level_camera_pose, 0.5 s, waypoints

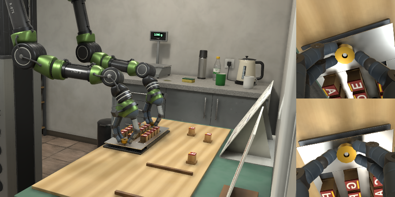R -69 388 1152, -3 100 2, -88 -4 47, 24, tips 0 -22 146, 12 19 147, -12 20 146. L 40 387 1411, -3 100 3, 68 4 -73, 24, tips 0 22 146, 12 -20 147, -12 -19 147. Base. Camera 442, 1 19 98, 100 -5 0
R483597538497600502412496547024t500500500i500500500m500500500 L510597603497600503568504427024t500500500i500500500m500500500 B500500500

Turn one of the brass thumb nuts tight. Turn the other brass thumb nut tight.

R482597538500600504508496600005t500510496i500494498m500490498 L509597602501600503460503408006t500491497i500507498m500507497
